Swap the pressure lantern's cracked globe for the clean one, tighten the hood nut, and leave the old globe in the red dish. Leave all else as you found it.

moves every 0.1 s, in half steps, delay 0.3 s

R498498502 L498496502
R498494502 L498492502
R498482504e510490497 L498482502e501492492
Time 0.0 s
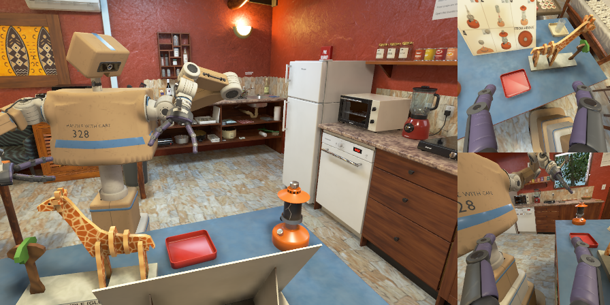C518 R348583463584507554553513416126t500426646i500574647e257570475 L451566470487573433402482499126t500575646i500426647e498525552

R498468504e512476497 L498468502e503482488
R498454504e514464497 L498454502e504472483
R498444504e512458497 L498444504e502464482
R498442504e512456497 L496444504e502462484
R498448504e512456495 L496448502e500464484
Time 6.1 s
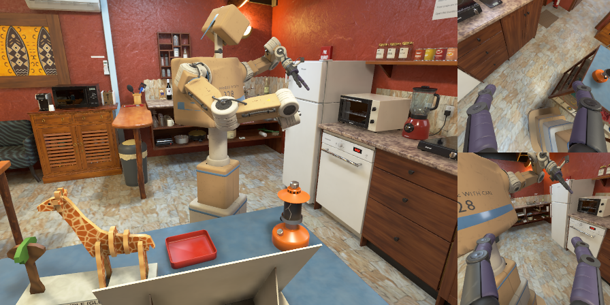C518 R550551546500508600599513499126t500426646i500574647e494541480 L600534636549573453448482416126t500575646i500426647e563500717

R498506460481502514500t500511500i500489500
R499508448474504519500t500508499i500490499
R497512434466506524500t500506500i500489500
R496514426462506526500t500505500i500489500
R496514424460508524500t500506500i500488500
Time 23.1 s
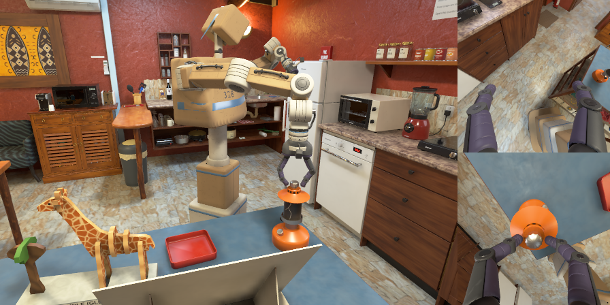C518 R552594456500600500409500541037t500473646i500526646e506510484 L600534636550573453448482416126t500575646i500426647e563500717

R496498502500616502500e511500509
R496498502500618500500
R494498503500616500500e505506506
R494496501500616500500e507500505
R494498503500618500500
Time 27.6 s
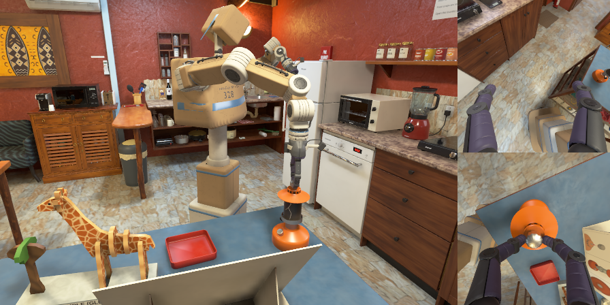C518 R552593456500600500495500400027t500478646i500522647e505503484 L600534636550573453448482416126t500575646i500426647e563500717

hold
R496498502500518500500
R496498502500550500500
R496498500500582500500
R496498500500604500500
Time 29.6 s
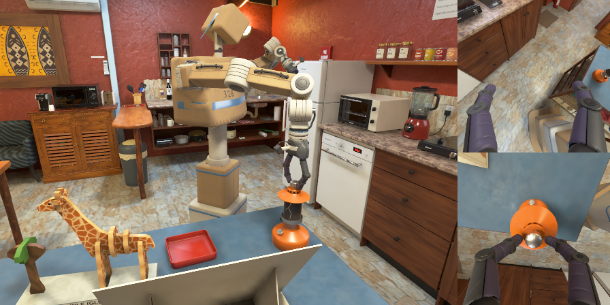C518 R552593456500600500477500597037t500473646i500526647e507511484 L600534636550573453448482416126t500575646i500426647e563499718

R494500501500618500500
R494498501500618500500e507506505
R494496503500616500500e505502506
R494498503500618500500t500505500i500495500
R494498503500618500500e505504506
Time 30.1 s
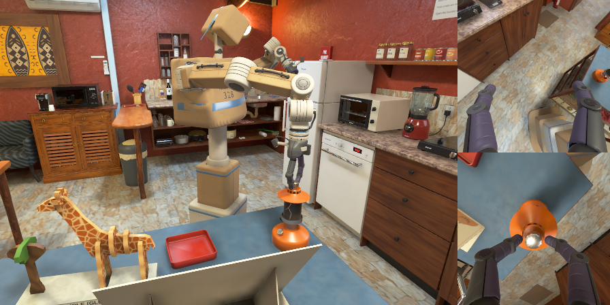C518 R552593456500600500572500570037t500473646i500526647e507511485 L600534636550573453448482416126t500575646i500426647e563500717

R494498503500610500500t500505500i500495500e504502504
R494496501500598500500t500505500i500495500e502498504
R494498503500568500500t500503499i500497499
R496498502500532500500t500506498i500492497
R496498502500490500500t500510496i500486495
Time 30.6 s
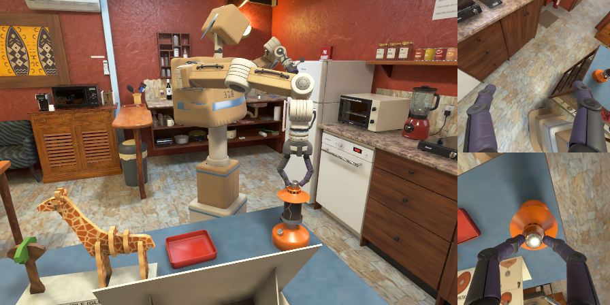C518 R552593456500600500599500485028t500478646i500522647e507511485 L600534636550573453448482416126t500575646i500426647e563500717

R496498502500452500500t500511496i500485495
R494496501500422498500t500511496i500485495
R494496501500400498500
R494496501500386498500
R496496502500384500500
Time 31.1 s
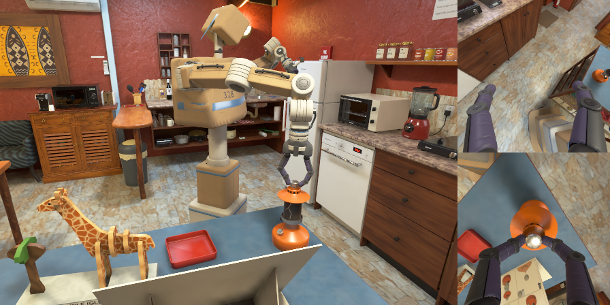C518 R552593456499600500597501476023t500480646i500519646e507510484 L600534636550573453448482416126t500575646i500426647e563500717

R496496502500384500500e507500507
R496498502500384500500
R496498500500382500500e506504503
R496496502500382500500e509508505
R496496502500384500500
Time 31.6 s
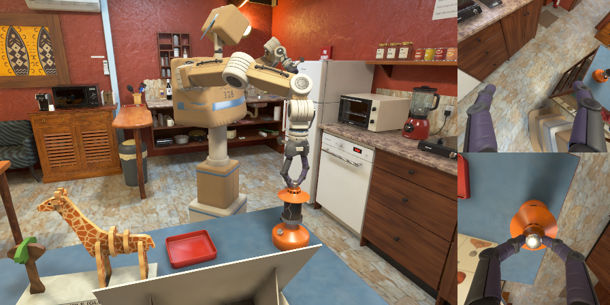C518 R552593456500600500573500568023t500480646i500519646e505507484 L600534636550573453448482416126t500575646i500426647e563500717

R496498502500384500500e506506503
R496496502500384500500e509510505
R496496502500384500500
R496496502500384500500e504500504
R496496502502380498500
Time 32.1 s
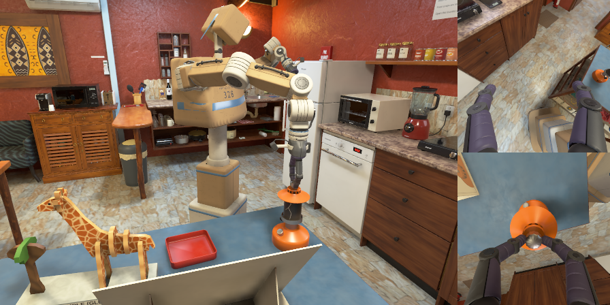C518 R552593456500600500479500598023t500480646i500519646e506508484 L600534636550573453448482416126t500575646i500426647e563500717

R496498502502384500500e506504503
R496496502500384500500e509506505
R496496502500384500500e509508505
R496498502500384498500e502504504
R494496503500384498500e502506504
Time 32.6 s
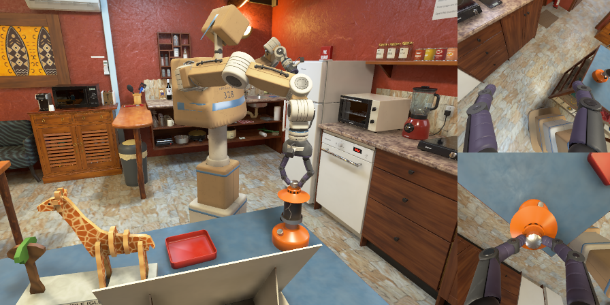C518 R552593456500600500405500532023t500480646i500519646e506507484 L600534636550573453448482416126t500575646i500426647e563500717

R494496503500382500500
R496498502500384500500e507498505
R496496502500384500500
R494496503500390500500t500505499i500492498
R494496503500402500500t500499500i500499500
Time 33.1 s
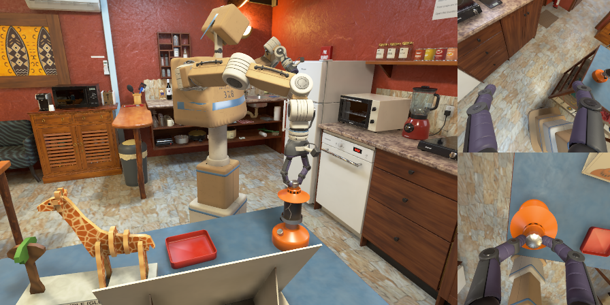C518 R552593456500600500424500435023t500480646i500519646e506506484 L600534636550573453448482416126t500575646i500426647e563500717

R494498503502428500500t500498500i500502500
R496498500502464498500t500496500i500504500
Rt500495500i500504500
hold
Ri500502500
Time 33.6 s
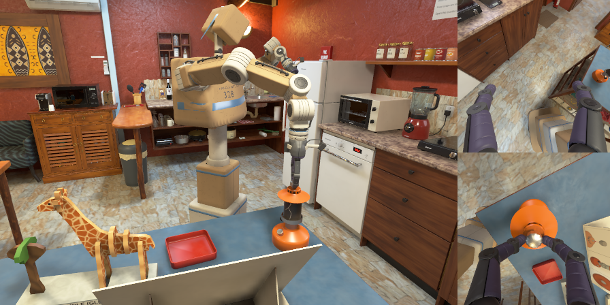C518 R551593457499600500494500400027t500479646i500522647e505503484 L600534636550573453448482416126t500575646i500426647e563500717

Rt500499500i500502500
R496498502500506500500
R496496502500534500500
R496496500500568500500
R496498500500596500500
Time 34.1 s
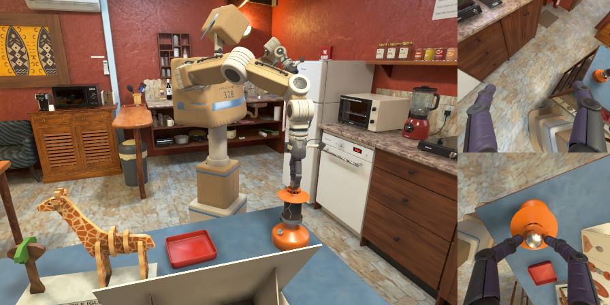C518 R552593456500600500494500400036t500474646i500526647e505503484 L600534636550573453448482416126t500575646i500426647e563500717

R496500500500612500500
R496498502500618500500
R494498503500622502500
R494498503500620502500
R494498503500620500500
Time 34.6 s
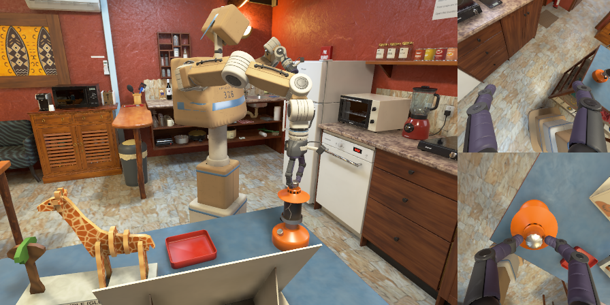C518 R552593456501600500423501436036t500474646i500526647e505507483 L600534636550573453448482416126t500575646i500426647e563500717

R494498503500622500500e507514507
R494498501500622500500e507508509
R496498502500622502500e513500509
R496498502500620502500
R494498503500618500500e503506506
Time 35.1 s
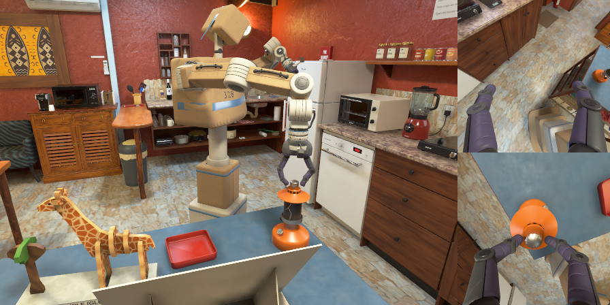C518 R552593456500600500406500535036t500474646i500526647e506511484 L600534636550573453448482416126t500575646i500426647e563500717

R494498503498620500500e502502502
R494496503498620500500e502498502
R494496503500618500500e507502505
R494498503500622500500e509504505
R494500503500620500500e507506507
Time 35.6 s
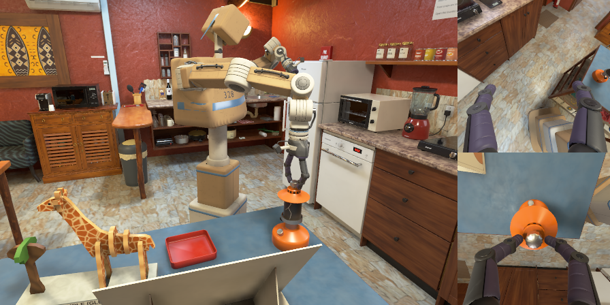C518 R552593456500600499475501597036t500474646i500526647e507511484 L600534636550573453448482416126t500575646i500426647e563500717

R494498503500618500500e507504505
R494498501500618500500e505498506
R496496500500620500500
R494498503500622500500t500504500i500495500e507504505
R494498505500620500500e504502502
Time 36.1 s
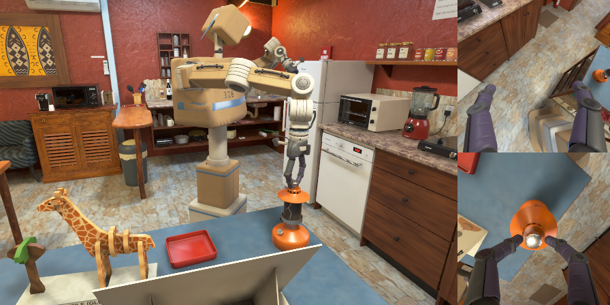C518 R552593456500600500579501562036t500474646i500526647e507510485 L600534636550573453448482416126t500575646i500426647e563500717

R494498503500620500500t500504500i500495500
R494498501500606500500t500504500i500495500e507504505
R494498503500590498500t500502500i500496499
R494496503500554498500t500505498i500492497
R494498503500514500500t500509497i500486495e504500504
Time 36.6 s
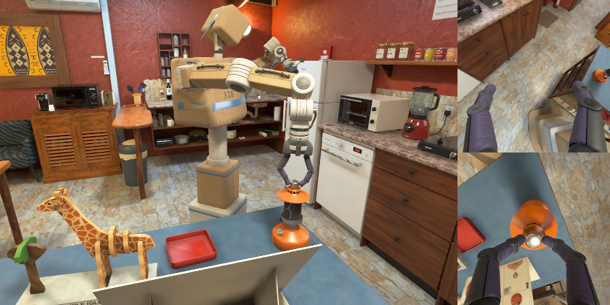C518 R552593456499600500593501464027t500478646i500521647e508511485 L600534636550573453448482416126t500575646i500426647e563500717

R494498501500468500500t500510496i500485494
R494496503500434500500t500510497i500485495
R494496501500406500500i500485495
R494496501500388500500
R494496501500382498500e500496502
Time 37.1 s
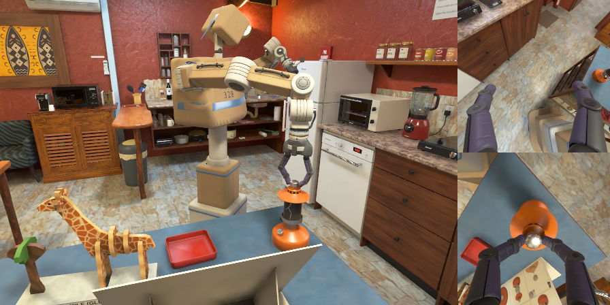C518 R552593456500600500593500463022t500480645i500519646e506509484 L600534636550573453448482416126t500575646i500426647e563500717

R496496500500380498500
R496498500500382500500e507502505
R496498502500380500500e507506505
R496496502500380500500
R496496500500380500500e507504505
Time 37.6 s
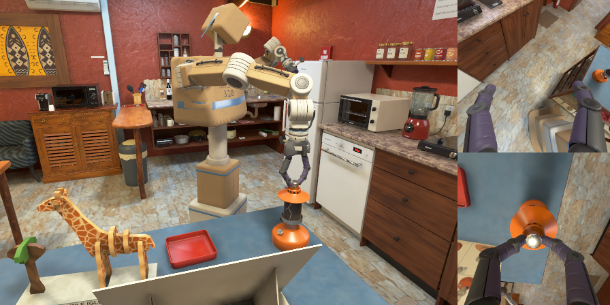C518 R552593456500600500580500560022t500480646i500519646e506507484 L600534636550573453448482416126t500575646i500426647e563499718

R496498500500380500500
R496498500500380500500e506506503
R496496502500380500500e506506503
R496498502500378500500
R496498502500380500500e504502504
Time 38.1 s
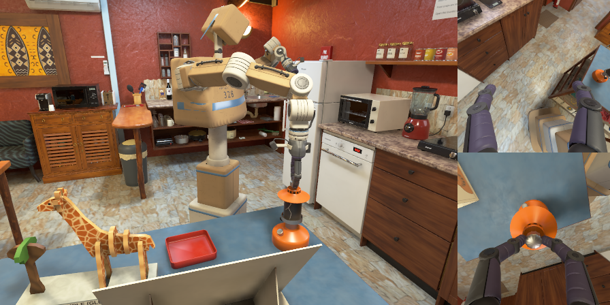C518 R551593456500600500499500600022t500480646i500519646e505507484 L600534636550573453448482416126t500575646i500426647e563500717

R496496502500380500500e506508503
R496498502502380500500
R496498502502376500500e506502503
R496496502500380498500e502506504
R496496502500380498500
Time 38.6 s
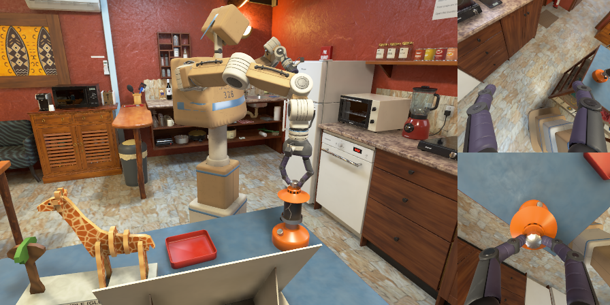C518 R552593456500600500407500537022t500480646i500519646e506507484 L600534636550573453448482416126t500575646i500426647e563500717

R496498502500378500500e507502505
R496498502500378500500e507502505
R496496502500380500500
R496496502500382500500
R496494502500392500500
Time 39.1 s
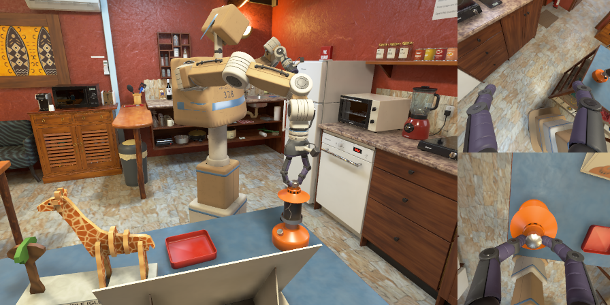C518 R552593456500600500422500437022t500480646i500519646e505506484 L600534636550573453448482416126t500575646i500426647e563500717

R494490503502410500500
R494490503502446500500
hold
hold
hold
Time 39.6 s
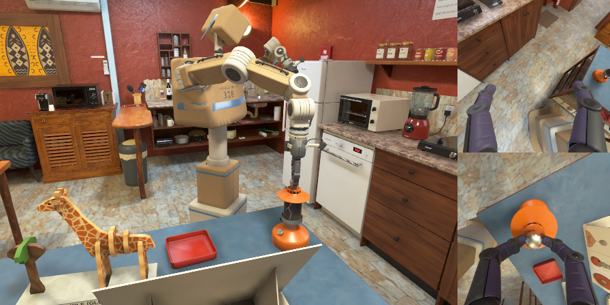C518 R552592456500600500494500400022t500480646i500519646e505502484 L600534636550573453448482416126t500575646i500426647e563500717

R496478500
R494458501
R488442503498506498500
R475442507500516500500
R451468511500534500500
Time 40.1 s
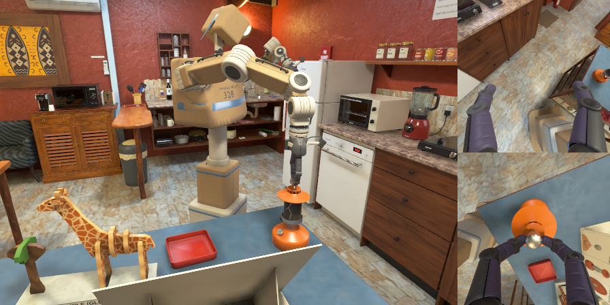C518 R552590456500600500495500400022t500480646i500519646e505501484 L600534636550573453448482416126t500575646i500426647e563500717

R431500515502550500500e435502450
R417530519500562500500e424524441
R411550517500570502500e422540446
R419564518500572502500e433544459
R425576518502574500500e444548468
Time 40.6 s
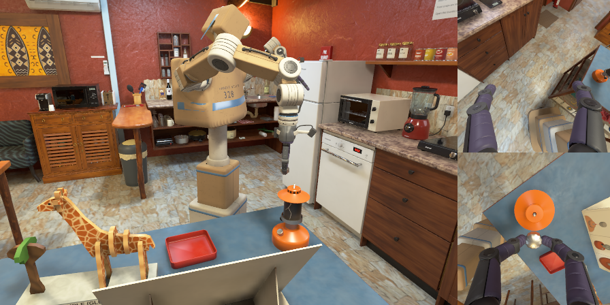C518 R541583459501600500469500405022t500480646i500519646e494493478 L600534636549573453448482417126t500575646i500426647e563500717

R433584517502574500500
R439590516500572500500
R445592514500568500500e466566483
R449594513500564500500e473568491
R455596511500556500500
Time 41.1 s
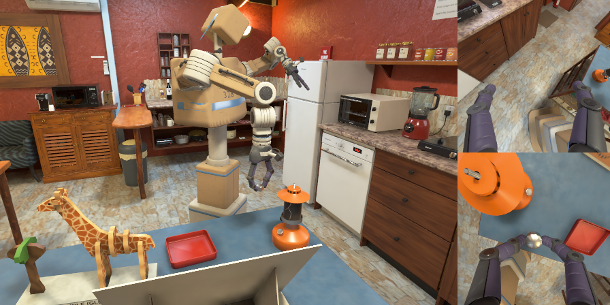C518 R521604463500600500415500448022t500480646i500519646e475507466 L600534636550573453448482417126t500575646i500426647e563500717

R463596510500546500500
R471598507500536498500
R481598506500524498500
R488586503500514498500
R494568503
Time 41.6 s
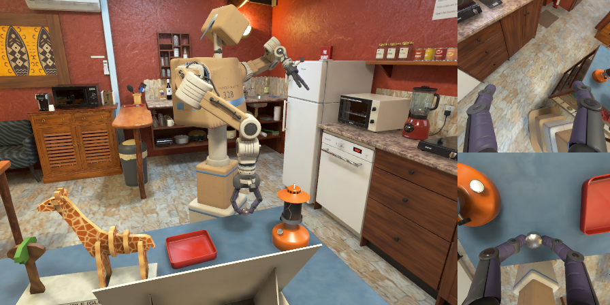C518 R511630466499600500400499491022t500480646i500519646e471523466 L600534636550573453448482416126t500575646i500426647e563500717

R496546502
R498528502
R498510502
hold
R498498500
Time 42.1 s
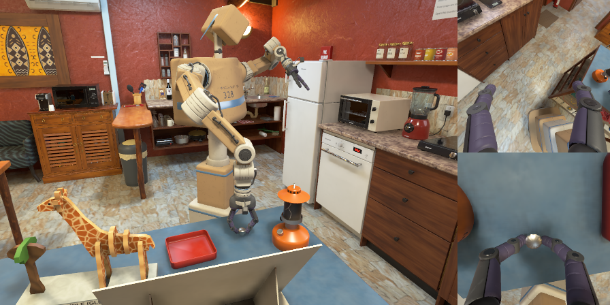C518 R510647466500600500400500498022t500480646i500519646e475534468 L600534636550573453448482416126t500575646i500426647e563500717

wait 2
Rt500508497i500489496
Rt500503499i500496499
Rt500499500i500501500
Rt500497500i500503500
Rt500495500i500504500
hold
Ri500503500
hold
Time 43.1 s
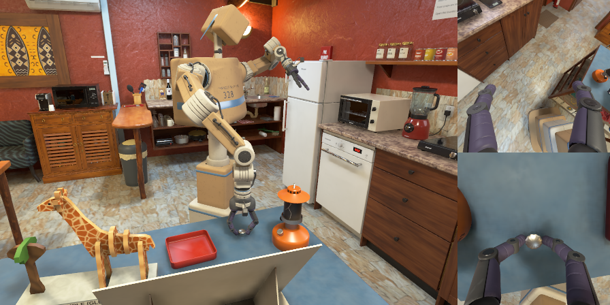C518 R510647466500600500400500497027t500478646i500521646e475534469 L600534636550573453448482416126t500575646i500426647e563500717

R498494502t500494500i500507500
R498478502t500486500i500515500
R500456500498500500500i500513500
R508428499492492497500
R516406500483484492500
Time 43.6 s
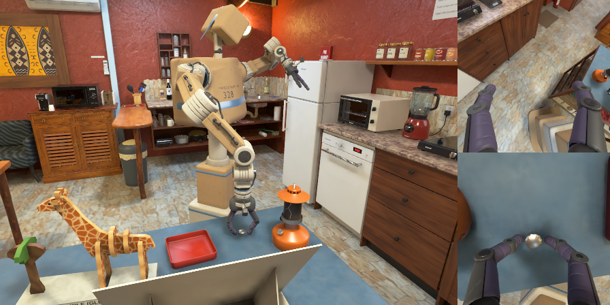C518 R510646466500600500400500497045t500469646i500530647e474533468 L600534636550573453448482416126t500575646i500426647e563500717

R524394500475474489500e476438486
R528390499471468487500
R532390499468466485500
R532390497466466485500
R532388497464466486500
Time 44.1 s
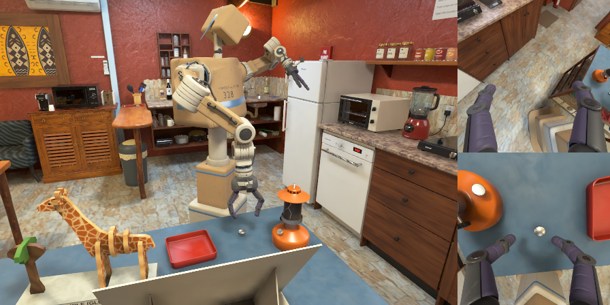C518 R515623465509598485402506481061t500461646i500538647e467520465 L600534636550573453448482416126t500575646i500426647e563500717

R534392497466466485500
R538400496466466485500
R544412496466466485500e506472501
R556434494466466485500e512482503
R569454491466466483500e516492502
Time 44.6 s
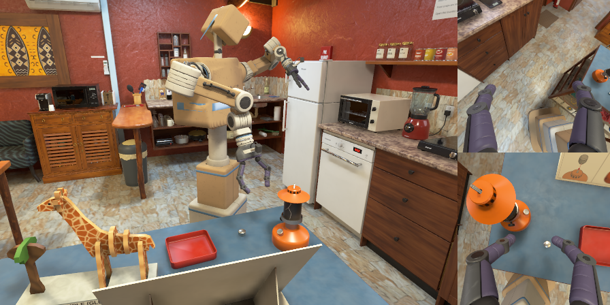C518 R524596464530588463414509451061t500461646i500538647e462510464 L600534636550573453448482416126t500575646i500426647e563500717

R577486488468468485500
R579504488470470485500
R559520486479480490500
R533522489489490493500
R514516495
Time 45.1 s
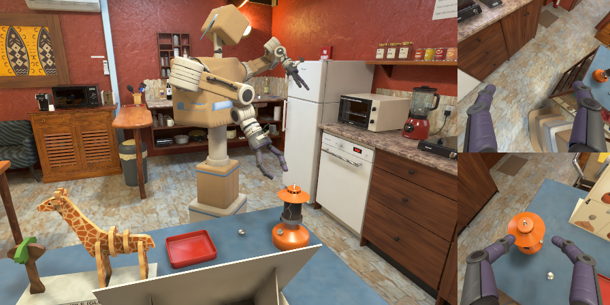C518 R543587461552571453432502427061t500461646i500538647e466510464 L600534636550573453448482416126t500575646i500426647e563500717

hold
hold
hold
hold
hold
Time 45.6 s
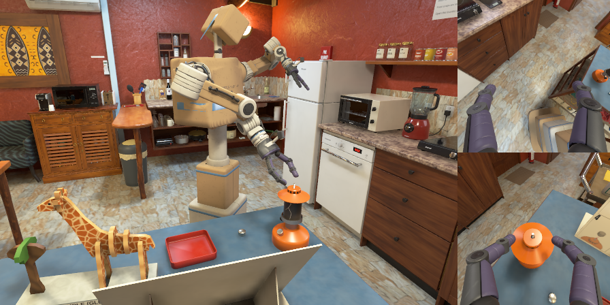C518 R547590460556567452435500424061t500461646i500538647e467514464 L600534636550573453448482416126t500575646i500426647e563500717

hold
R500498500
hold
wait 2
R502508498
R506520495t500504500i500496500
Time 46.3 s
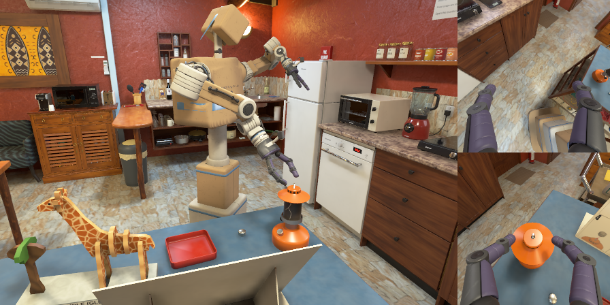C518 R548591459556567452435500424061t500461646i500538647e467514464 L600534636550573453448482416126t500575646i500426647e563500717

R507526493t500506500i500491499
R509526493t500504500i500496500
R507524493t500508500i500493500
R506522495t500508499i500490498
R502510498t500503500i500496500
R500502500t500504501i500496501
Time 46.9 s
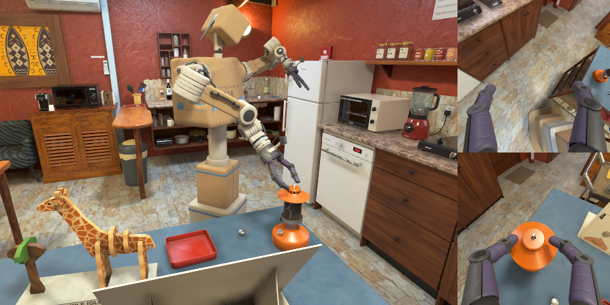C518 R550596458556567452435500424051t500466646i500533646e469516465 L600534636550573453448482416126t500575646i500426647e563500717

R498498500t500506499i500492499
Rt500514496i500480494
Rt500521492i500469487
hold
R498494500t500522492i500468487
R498476502
